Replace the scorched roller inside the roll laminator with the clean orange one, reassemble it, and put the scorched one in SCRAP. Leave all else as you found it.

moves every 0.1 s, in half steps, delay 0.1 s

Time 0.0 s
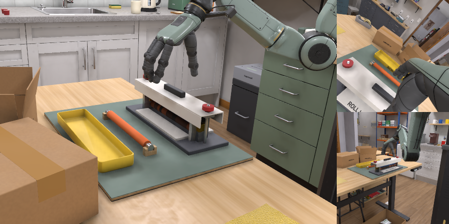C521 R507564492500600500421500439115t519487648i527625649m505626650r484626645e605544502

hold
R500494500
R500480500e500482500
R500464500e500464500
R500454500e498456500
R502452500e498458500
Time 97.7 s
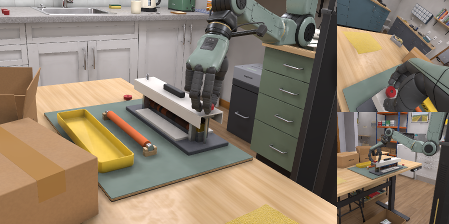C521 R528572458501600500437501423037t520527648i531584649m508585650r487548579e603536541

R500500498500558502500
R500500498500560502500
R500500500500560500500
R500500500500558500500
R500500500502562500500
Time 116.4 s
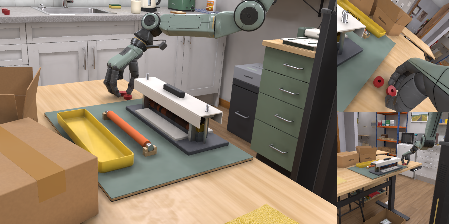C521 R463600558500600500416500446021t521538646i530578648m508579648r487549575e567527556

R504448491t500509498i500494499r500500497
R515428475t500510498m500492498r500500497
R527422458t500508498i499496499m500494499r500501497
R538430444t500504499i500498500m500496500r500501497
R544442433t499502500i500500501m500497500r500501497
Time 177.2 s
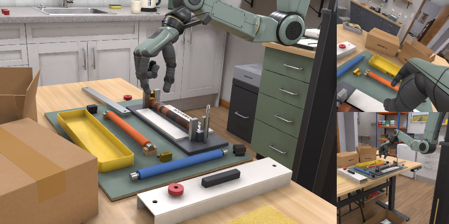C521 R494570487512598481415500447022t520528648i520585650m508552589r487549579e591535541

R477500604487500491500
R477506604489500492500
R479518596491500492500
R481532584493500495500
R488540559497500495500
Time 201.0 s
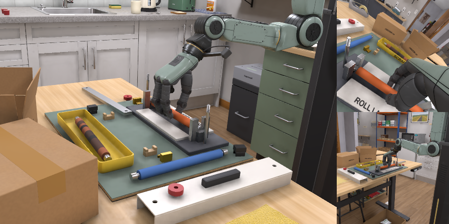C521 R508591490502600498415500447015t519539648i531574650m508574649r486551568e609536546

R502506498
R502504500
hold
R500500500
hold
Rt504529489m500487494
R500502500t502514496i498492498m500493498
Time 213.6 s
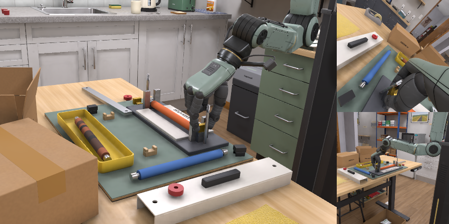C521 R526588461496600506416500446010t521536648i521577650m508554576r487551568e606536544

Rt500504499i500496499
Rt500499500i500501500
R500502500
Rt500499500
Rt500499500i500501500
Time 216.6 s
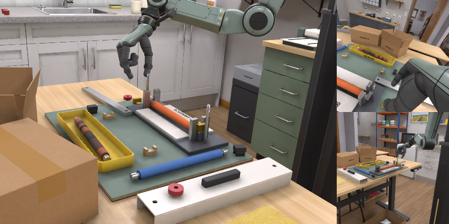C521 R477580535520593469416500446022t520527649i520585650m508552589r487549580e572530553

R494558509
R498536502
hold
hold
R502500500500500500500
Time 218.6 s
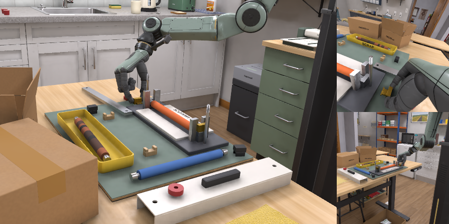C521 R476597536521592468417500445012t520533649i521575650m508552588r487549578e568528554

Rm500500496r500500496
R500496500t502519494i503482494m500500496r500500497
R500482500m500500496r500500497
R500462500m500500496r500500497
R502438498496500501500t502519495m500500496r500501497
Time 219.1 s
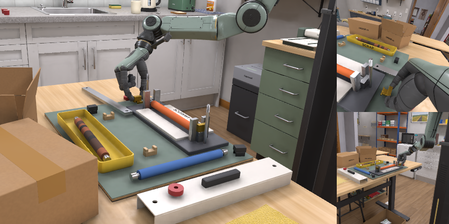C521 R476591536521592468417500445011t520534648i521575650m508552581r487549572e569528554

R503422496492500500500
R505412495488500500500m500500497r500501497
R507406493486500499500
R513406486484500499500m500501498r500501498
R519410477482500498500
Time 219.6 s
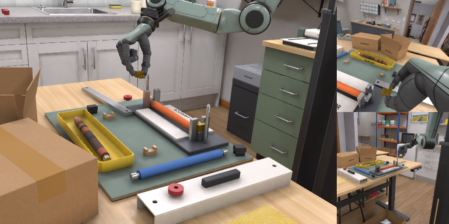C521 R478569533520589459416493446011t520534648i521575650m508553577r487550569e572529554

R529430465484498497500m500501499r500501499
R538454454488498498500
R536490454490500498500
R530524461492500498500
R517548477
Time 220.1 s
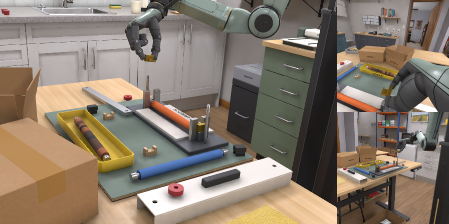C521 R487560522521584450416489446011t520534648i521575650m508554576r487551568e580532551

R505562493
R500566500
R500562502
R500546500
R500530500
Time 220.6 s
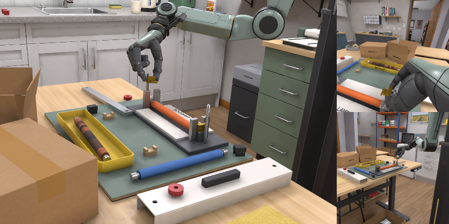C521 R488577521522583449417489446011t520534648i521575650m508554576r487551568e582533550

R500514500
hold
hold
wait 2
R498500500
R496502501502500500500
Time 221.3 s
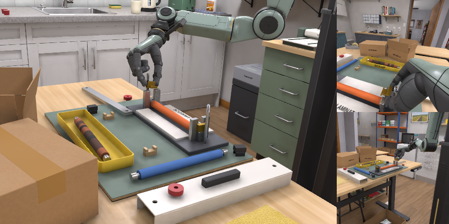C521 R488579521521584449416489446011t520534648i521575650m508554576r487551568e582533550

R495504503504500503500
R498506502
R502506500
hold
R502500500501500496500
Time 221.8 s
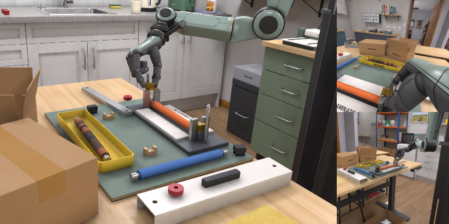C521 R487580522520585451417488446011t520534648i521575650m508554576r487551568e582533550

R500500500504500493500
R496500499508500489500
R496500497508500489500
R496500497506500491500
R498502498504500493500
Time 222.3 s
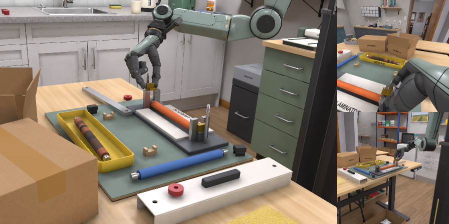C521 R487580521528585455416499446011t520534648i521575650m508554576r487551568e579532550

R501500496505500497500
R501500496505500503500
R501500496507500505500t503519495
R501500496507500505500
R500500498509500506500
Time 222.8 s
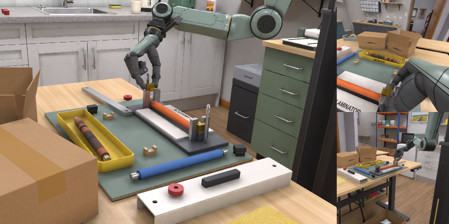C521 R487580521526588460416501446011t520534648i521575650m508554576r487551568e580532549

R500500498511500506500
R501502496511500506500
R500504498507500505500
R500506500
R500506498502500502500
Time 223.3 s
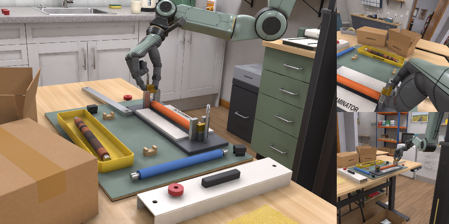C521 R487581521522592467416501446011t520534648i521575650m508554576r487551568e583533548

R500508498504500503500
R500508500
R500508500
R500510500
R500510498
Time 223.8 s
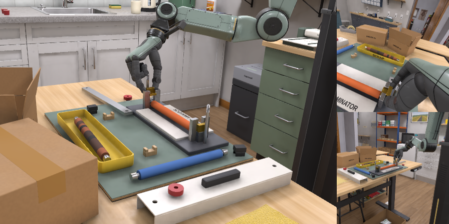C521 R487584521521593468416501446011t520534648i521575650m508554576r487551568e583533548

R500510498502500500500
R500510500
R500508500
R500508500
R500508500
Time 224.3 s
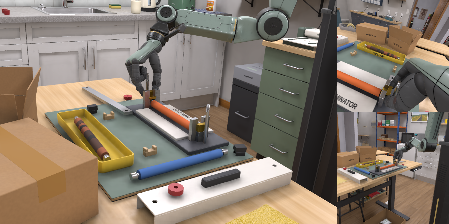C521 R487587521521593469416501446011t520534648i521575650m508554576r487551568e584533548

R500508500502500500500
hold
hold
hold
Rt502515496i501487496
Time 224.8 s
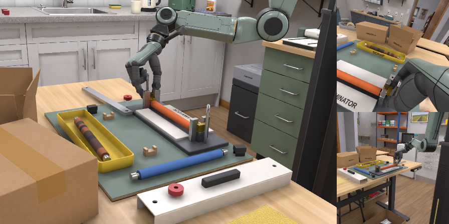C521 R487588521521593470416501446011t520534648i521575650m508554576r487551568e584533547

Rt501505499i501496499
Rt500499500i501500500
Ri500501500
Rt500499500
Ri499501500
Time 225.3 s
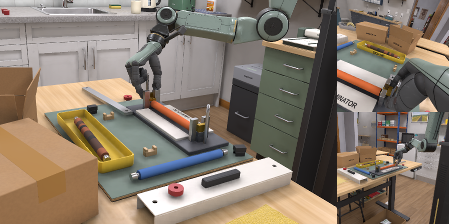C521 R487588521521593470416501446014t520532649i521577650m508554576r487551568e584533547

Rt500497500i500503500
R500498500t500494500i499508500m500499503r500499503
R500482500i499507500m500497505r500498507
R500464498t500498500i499504500m500498509r500497508
R502446500m500500507r500499507
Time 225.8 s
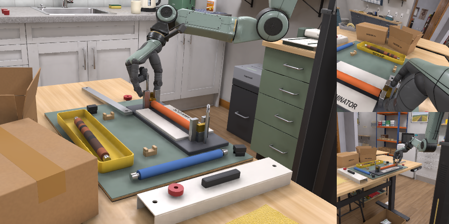C521 R487584521520593470416501446022t520526649i520585650m508551582r487549574e584533547

R502436500m500501507r500499505
R500446500m500500503
R498462500m500500503r500500502
R498482500m499501502
R500494500
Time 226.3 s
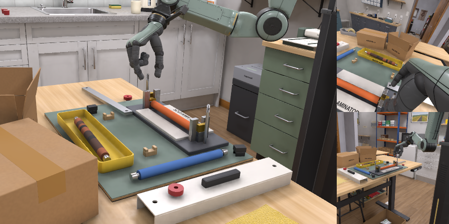C521 R487571521521593470416501446022t520527649i520585650m508552589r487548579e583533547

hold
R500500500
hold
Rt499496501i500506501m500500505
Rt499484502i502517502m499506526
Rt499471501i505530501m498533551
Rt500469499i509531499m498563552
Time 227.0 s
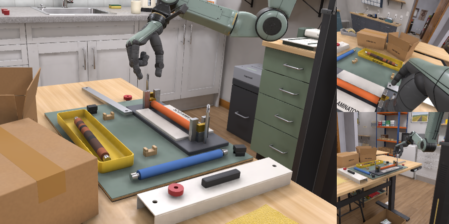C521 R487571521521593470416501446039t519517650i521597652m507554607r487549580e583533548

Rt501476497m500559531
Ri506510497m503541508
Rm503518500
hold
R501500496t500501501i500501500m500497500
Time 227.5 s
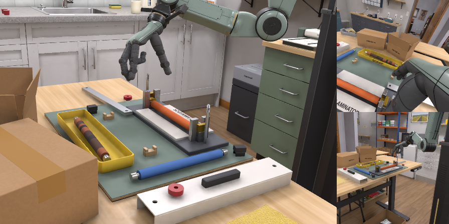C521 R487571521521593470416501446115t520488648i530621651m508624650r487549580e583533548

R506502481500496502500t500505501i500498499m500492500
R512506460499492504500t500508501i500494499m500489500
R517510434501482504500t500510501i500491499m500489500
R523512415503472507500t500509500i500491500m500489500
R527512405502462511500i500491500m500489500
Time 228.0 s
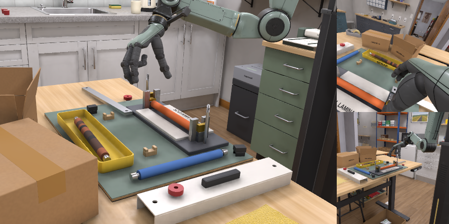C521 R490573509521594473422499437096t520496649i530612650m508611650r487549580e584533545

R527514404502454513500t500504498i500490500m500489500
R527514404501448515500t500503499i500489500m500489500
R527512404501444515500t500507500i500489500m500489500
R527512407501442515500t500509500i500489500m500489500
R524514411501442515500t500511500i500489500m500489500
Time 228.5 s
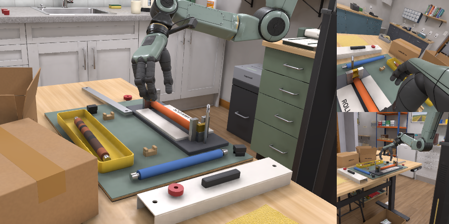C521 R498577481518597487466494406066t520508649i530594650m508592650r487549580e577531538

R526514411501444515500t500510500i500489500m500489500
R526514409501444515500t500511500i500493500m500495500
R526514409501444515500t500511500i500495500m500496500
R527514407501444515500t500511500i500496500
R529516404502448513500t500511500
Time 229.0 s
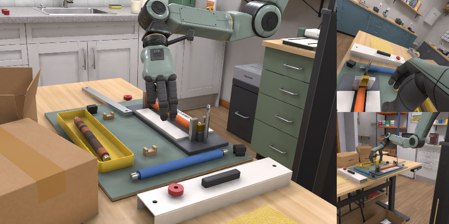C521 R505581459510599496515495401040t520523649i530583650m508582650r487549580e566525525

R529518404502452513500t500504499i500496499m500497499
R526520409500460510500t500501500i501500500m500499500
R525520417500470508500t500502500
R518520438499482506500t500507499i500498500m500498499r500500499
R511516464500492502500t500502500i500501500m500501500r500500501
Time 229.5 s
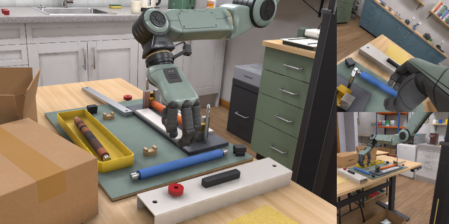C521 R512587434500600501552500414031t520530649i531580650m508580650r487549580e559516508

R505508485i500501500r500500501
R501502496498500502500
R500500502
hold
hold
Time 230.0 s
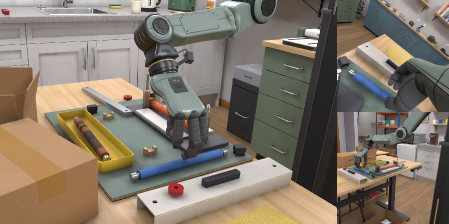C521 R513589431499600500554500416030t520532649i531581650m508581650r487549580e558515506

Rr500500499
R500508500
R500520500500498500500
R500526500
R500526500
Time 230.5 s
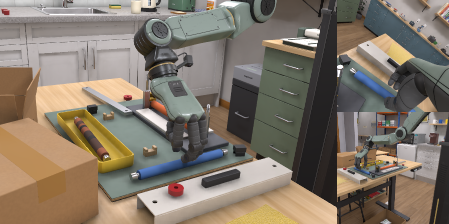C521 R513592431499600500554500416030t520532649i531581650m508581650r487549579e557514505

R502526502t500504500i500496500m500497500
R500522502t500505500i500495500m500495500
R500514500t500505500i500495500m500495500
Rt500504500i500495500m500495500
R500502500t500504500i499500500m500500499
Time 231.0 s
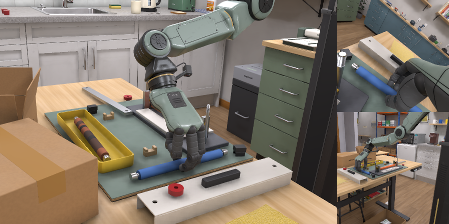C521 R513597431499600500554500416020t520536649i531575650m508576650r487549579e556513504

Rt500505499i499498499m500498499
Rt501516495i499492497m500493497r500500497
Rt503526490i498486495m499486495r500500496
Rt503529489i498484495m499485494
Rt503528489m499485494r500500497
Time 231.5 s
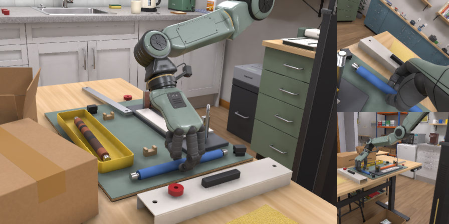C521 R513597431499600500554500416016t520540648i530574649m508574649r487549576e556513504

Rr500500497
R500490500r500500497
R500472502r500501497
R499454506500506500500r500501497
R499440516500514500500
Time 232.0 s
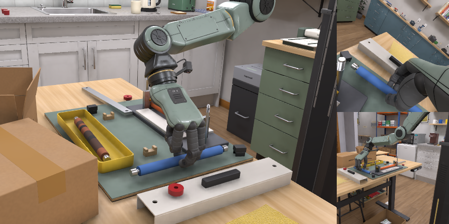C521 R513590432500600500551500414015t520539648i531574650m508574649r487550571e558515507

R500436522500518498500r500501497
R498442530500526498500
R496450540500534498500
R496454548500540498500r500501499
R495456554500548500500
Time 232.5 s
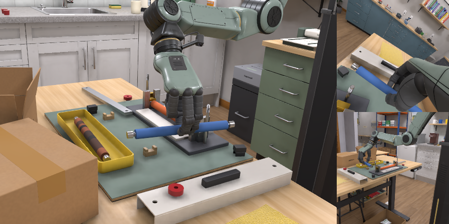C521 R512577441501600500527500404015t520539648i531574650m508574649r487551568e569525518

R494460560500556500500
R494464562500558498500
R494470562500558498500
R494476562500560498500
R493478564500560498500
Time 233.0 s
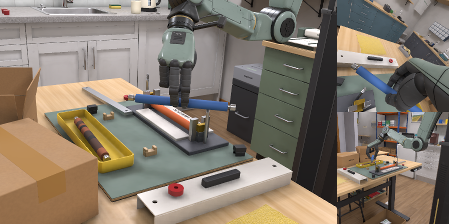C521 R510568458502600499471499404015t520539648i531574650m508574649r487551568e585533532

R493480566500558500500
R494484572502558500500
R492490582502558498500
R490496590500556498500
R491510586502544500500
